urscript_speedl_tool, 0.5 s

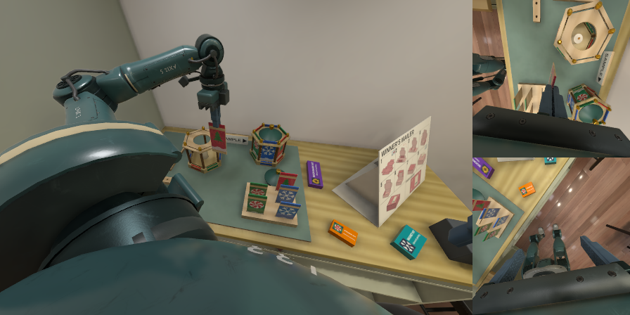R 307 194 25, 0 100 0, 67 0 -74, 110. L -67 289 470, 0 100 0, 35 0 94, 2. Base. Head 48 44. Camera 592, 0 69 72, 100 0 0

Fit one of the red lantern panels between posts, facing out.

speedl(in_tool([0.000, 0.000, 0.000, 0.00, 0.00, 0.00]), a=5) # right
rq_move(0) # right
speedl(in_tool([0.238, 0.013, -0.037, 0.01, 0.00, 0.18]), a=5) # left
rq_move(255) # left
set_base([0.000, 0.000, 0.000])
set_head([0.00, 0.00])
